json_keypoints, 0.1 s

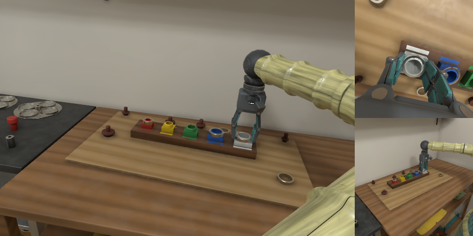R 797 -429 75, 0 0 -100, 5 100 0, 53. Base. Camera 15 -314 461, 90 13 -42, 18 -98 7
{"arm": {"points": [797.8, -429.0, 194.9, 795.8, -465.7, 75.0, 799.1, -392.6, 74.9]}, "base": [0.0, 0.0, 0.000]}

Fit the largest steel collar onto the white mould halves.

{"arm": {"points": [797.9, -429.6, 194.3, 795.6, -474.0, 74.4, 799.7, -385.6, 74.2]}}
